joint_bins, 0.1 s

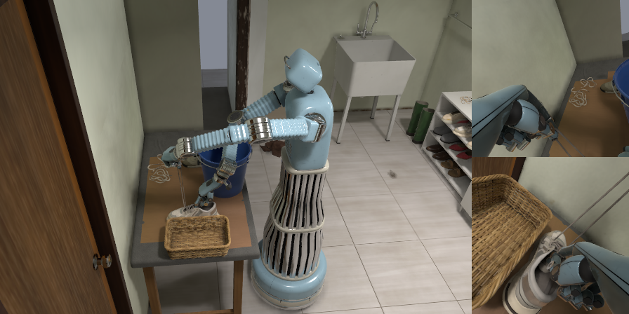R joints 66 7 -79 72 36 -77 88, 489 134 93, -35 1 -94, 94 -6 -35, 0, tips 34 119 86, 31 166 127, 6 63 69, -9 58 63, -21 58 57. L joints 108 55 -127 66 -7 44 127, 625 152 361, -25 -4 -97, -66 74 14, 0, tips 16 -84 125, 19 -93 128, 6 -70 80, -10 -65 57, -22 -62 51. Torso joints 492. Camera 526 1556 1477, -9 -79 -61, -99 10 1

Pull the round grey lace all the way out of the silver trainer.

128 128 128 128 128 128 128 0 128 128 128 129 129 128 128 128 128 128 128 128 128 128 128 129 127 128 127 128 129 129 0 128 128 128 128 128 128 128 128 128 128 128 128 128 128 128 128
